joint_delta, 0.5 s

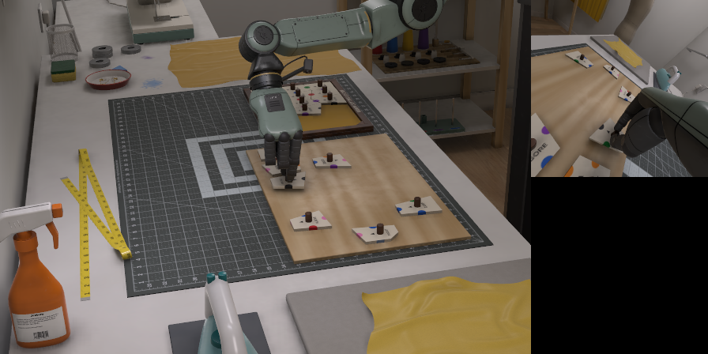R joints 23 40 50 37 -86 -84, 707 -135 44, 0 0 -100, 51 86 0, 0, tips 20 42 148, 22 68 150, 8 52 79, -13 49 71. Torso joints 779. Base. Camera 1790 1010 795, -60 -67 -44, -73 68 -5

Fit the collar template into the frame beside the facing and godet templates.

R525403720481471672500t501509498i502492497m500501497r500503496 B500500500
